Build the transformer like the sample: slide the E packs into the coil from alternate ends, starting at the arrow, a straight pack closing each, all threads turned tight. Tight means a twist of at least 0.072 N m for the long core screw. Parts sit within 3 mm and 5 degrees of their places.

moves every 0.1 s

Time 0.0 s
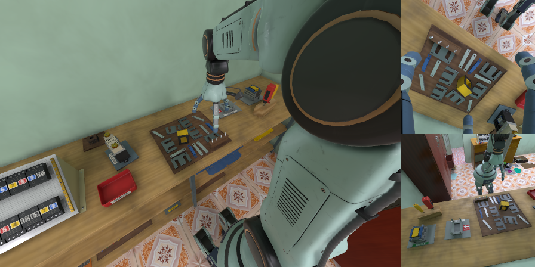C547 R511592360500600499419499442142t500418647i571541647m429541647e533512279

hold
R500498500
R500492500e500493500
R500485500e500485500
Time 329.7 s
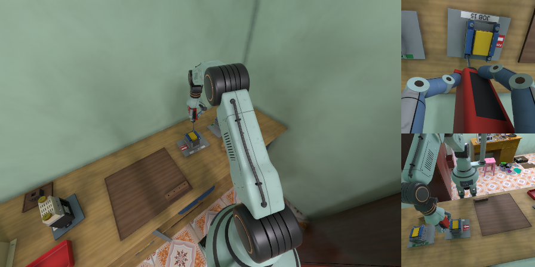C547 R488641417491600499401491486035t500481644i529508645m478516645e515548340

hold
hold
R499508500
R499509500
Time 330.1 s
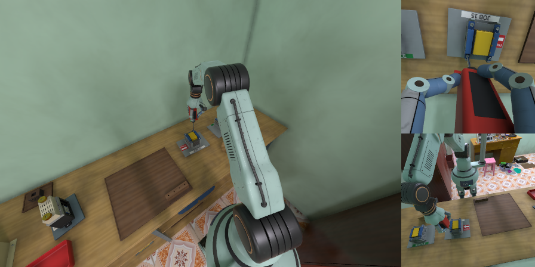C547 R488641417491600499402491485035t500481644i530506645m480518645e515548340

Ri463491482m526477482
Ri463490482m526478482
hold
hold
hold
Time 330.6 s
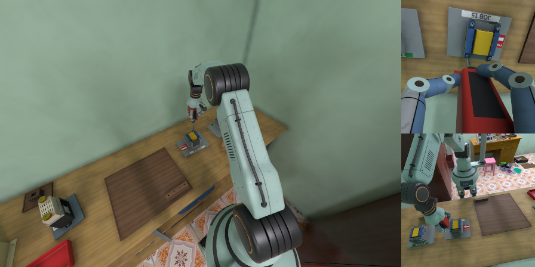C547 R488641417491600499402491484035t500481644i530505645m480519645e515548340

R500509500499494499500
R499508500499487500500
R499508501499483500500
R499507501499483500500
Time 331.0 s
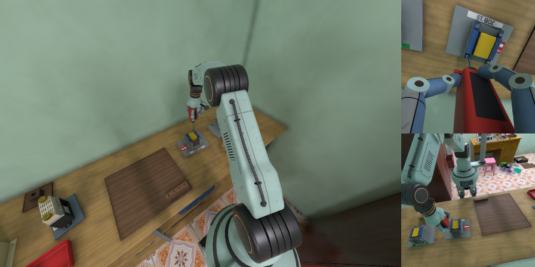C547 R488641417491600497407491465035t500481644i528508645m478516645e515549341

R499505501500487500500
R500501500500491499500i466486481m530482481
R500491500
R501481500500499500500
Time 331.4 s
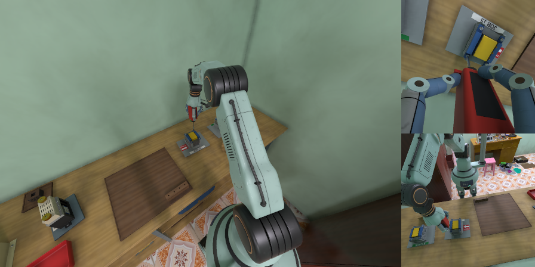C547 R488639417492600496411491455035t500481644i528508645m478516645e515550341

R505477498500503500500m531483481
R514484494500509500500
R530494489500520499500
R547501482500530498500i466486481m531483481
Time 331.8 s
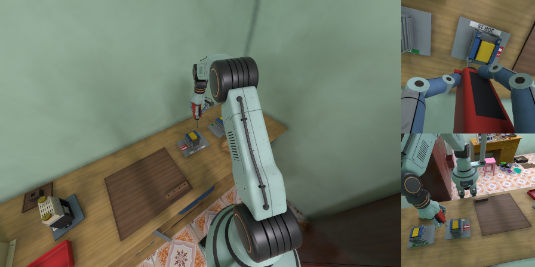C547 R497634414493600498404492475035t500481644i529508645m478516645e519543337

R558505477500537499500
R563506475500541499500
R565507475499542499500
R564507475499541499500i466486481m531483481
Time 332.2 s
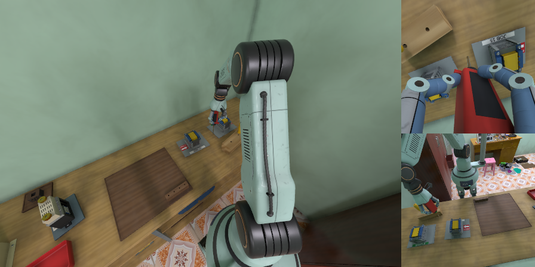C547 R524637403494600502406493535035t500481644i529507645m478517645e530532328

R563506475500541500500
R561506476500540500500
R551505480500533500500
R536503486500523500500
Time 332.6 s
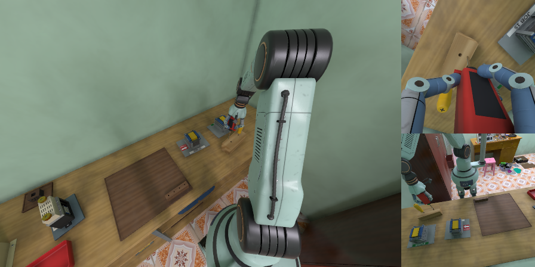C547 R548640394495600505437492578035t500481644i529507645m479517645e539527322

R519501493500512500500
R507500498500505499500i466485481m530484481
hold
R499499500
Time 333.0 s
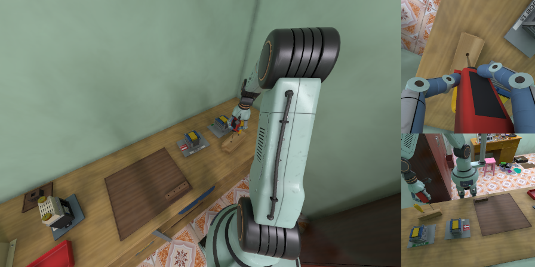C547 R551640393496600506444493582035t500481644i529506645m479518645e541526321

hold
hold
R500504500500502501500
R500508500501504501500
R501509500
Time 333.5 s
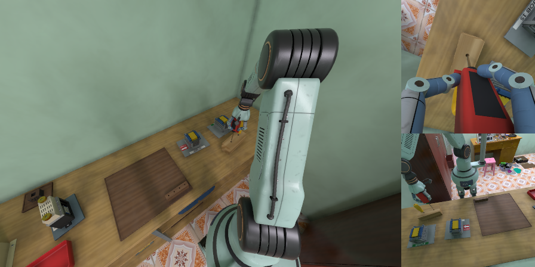C547 R551642393495600506446492584035t500481644i529506645m479518645e542527322

R500508500500501500500
R500508500
R500507500
R500507500
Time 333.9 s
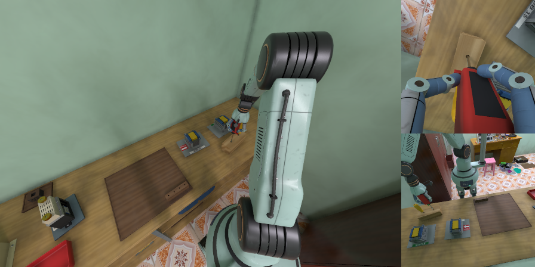C547 R551645393496600506447492584035t500481644i529506645m479518645e542528324

R500507499
R500509499
R500511500
R499513500
